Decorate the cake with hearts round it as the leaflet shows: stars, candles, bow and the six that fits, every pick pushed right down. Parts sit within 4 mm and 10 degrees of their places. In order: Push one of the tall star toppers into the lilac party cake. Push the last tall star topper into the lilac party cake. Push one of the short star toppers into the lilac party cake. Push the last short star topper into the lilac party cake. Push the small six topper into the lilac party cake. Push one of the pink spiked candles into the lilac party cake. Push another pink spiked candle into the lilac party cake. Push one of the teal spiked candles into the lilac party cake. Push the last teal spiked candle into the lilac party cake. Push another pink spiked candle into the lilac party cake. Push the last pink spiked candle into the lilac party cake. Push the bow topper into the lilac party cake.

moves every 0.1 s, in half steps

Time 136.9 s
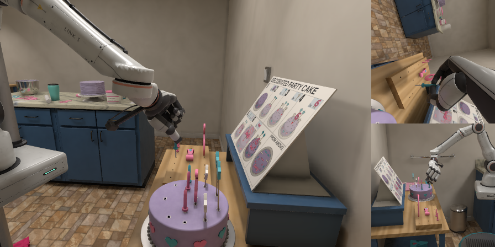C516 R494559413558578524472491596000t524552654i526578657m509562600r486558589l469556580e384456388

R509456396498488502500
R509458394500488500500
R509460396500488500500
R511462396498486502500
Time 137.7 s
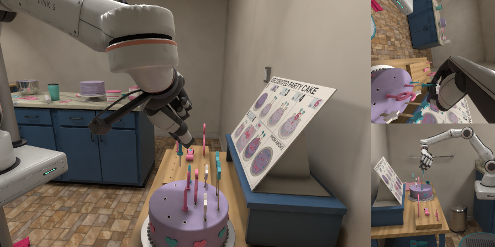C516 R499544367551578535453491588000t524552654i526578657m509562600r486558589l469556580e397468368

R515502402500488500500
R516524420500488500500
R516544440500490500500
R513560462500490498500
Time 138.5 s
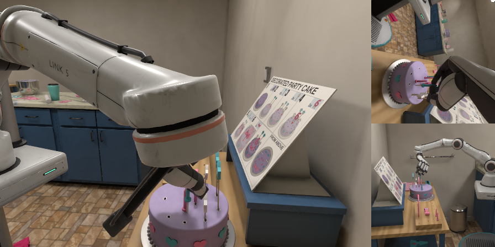C516 R503562349546578543441491580000t524552654i526578657m509562600r486558589l469556580e412493353

R498522500
R498512500
hold
R498500500
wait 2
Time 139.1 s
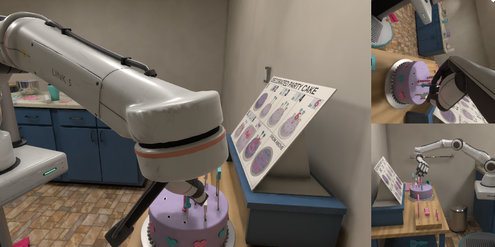C516 R503565349546578542441491580000t524552654i526578657m509562600r486558589l469556580e413494353

hold
hold
R496498502
hold
R498498502
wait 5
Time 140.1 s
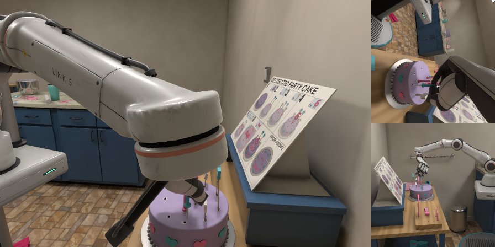C516 R503565349546578542441491580000t524552654i526578657m509562600r486558589l469556580e413494353

R494500498498500500500
R492500496496498500500
R490500494
R490502494498500500500
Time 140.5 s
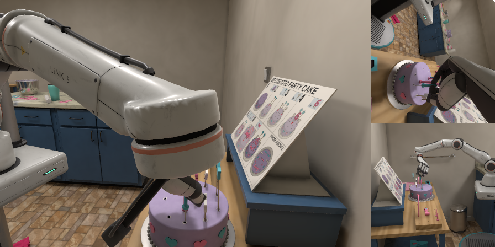C516 R502566348545579541440493580000t524552654i526578657m509562600r486558589l469556580e413493353

R494504498
R498504504
R500504508
R500504508
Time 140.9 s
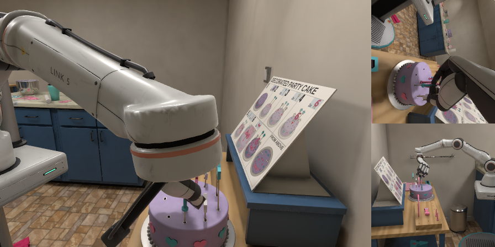C516 R502567348545579541440493580000t524552654i526578657m509562600r486558589l469556580e412493353

R500504508
R500504506
R498502502
R496502498
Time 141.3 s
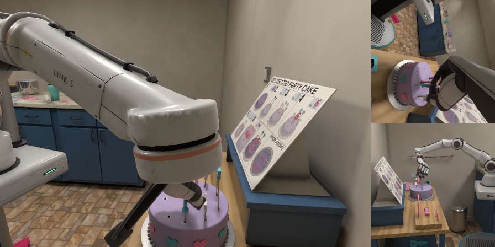C516 R502568349545579541441493580000t524552654i526578657m509562600r486558589l469556580e413493354

R496502496
hold
R498500498
hold
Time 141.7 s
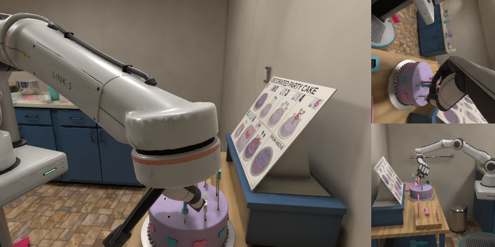C516 R502569349545579541441493580000t524552654i526578657m509562600r486558589l469556580e413493353

hold
hold
R498504502
R498510502502498500500
R498514500
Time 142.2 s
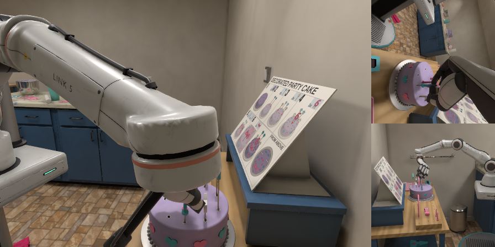C516 R502569349545579541440493580000t524552654i526578657m509562600r486558589l469556580e413494353

R498514500
R496514500
R496512502
R498510500
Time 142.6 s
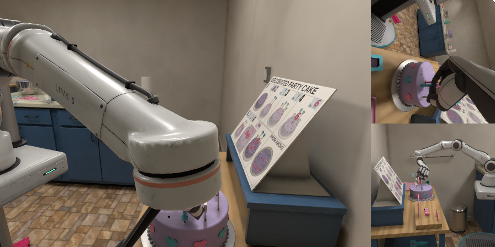C516 R502573349545579542440492579000t524552654i526578657m509562600r486558589l469556580e414496353

R498506500t500501500
R498504500i500499500
R498502500t500499500i500501500
Ri500502500
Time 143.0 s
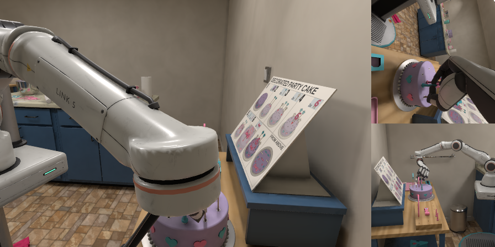C516 R502575349545579542440492579000t524552655i526578657m509562600r486558589l469556580e414496352

Rt500498500i500502500
Rt500497500i499503500
Rt500495500i499507500m500500501r500500501l500500501
Rt500497500m500500503r500500503l500500502
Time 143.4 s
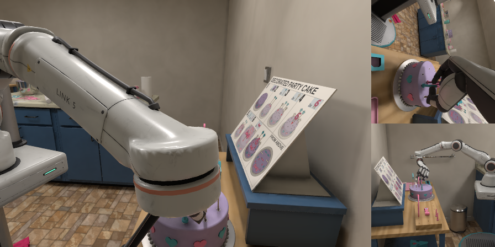C516 R502575349545579542440492579001t524549655i526581657m509562600r486558589l469556580e414496352

Rl500500502
Rm499500503r500500503l501500502
R496496500i500500499m499500502l501500502
R496494500
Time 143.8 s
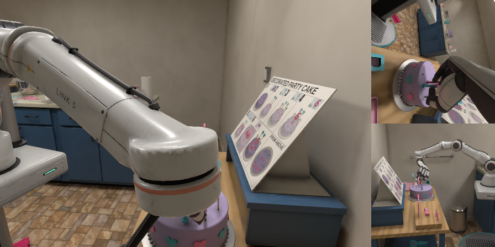C516 R502575349545579542440492579006t524547655i525587657m509562604r486558593l470556583e414496352

R496492498m500500501r500500501
R494488498
R490482494t500499500i500501500
R484468490
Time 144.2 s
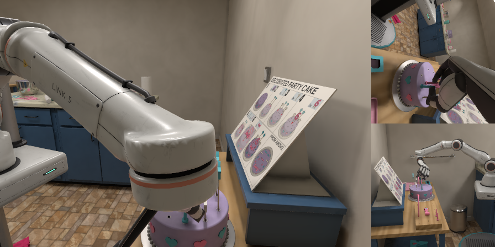C516 R501572348545579542440492580006t524547655i525587656m509561605r486558594l470556584e413494352

R480460491
R480460505
R483466524500502500500
R481472553
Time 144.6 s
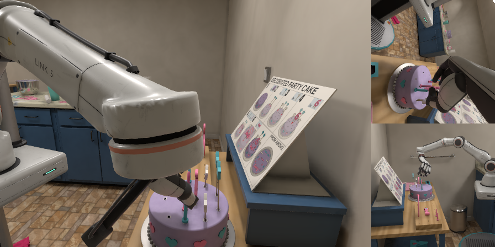C516 R497564349546579541441492580007t524546655i525588656m509562605r486558594l470556584e409487354

R482476577500502500500
R484482592500504500500
R485488600
R487494606502502502500
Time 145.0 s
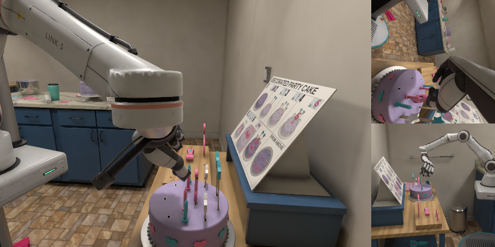C516 R494561368547579540443493582007t524546655i525588656m509562605r486558594l470556584e403474365

R489498604502504502500
R491502604502504500500
R491504608
R491506608500502500500
